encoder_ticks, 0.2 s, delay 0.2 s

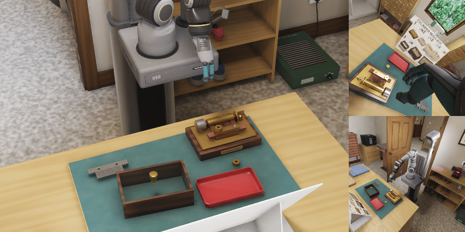R joints 65 0 69 106 -8 50 22, 467 21 260, -20 6 -98, 95 -23 -21, 30, tips 12 18 105, 20 61 105, 5 60 105. Torso joints 557. Base. Camera 1693 -472 1221, -73 23 -65, 33 94 -3
2789,2044,2828,3258,1953,2615,2293,30,12,18,105,20,61,105,5,60,105,557,0,0,2048

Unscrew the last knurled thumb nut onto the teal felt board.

2518,2264,2667,3266,1545,2562,2731,30,12,18,105,20,60,105,5,60,105,557,0,0,2048
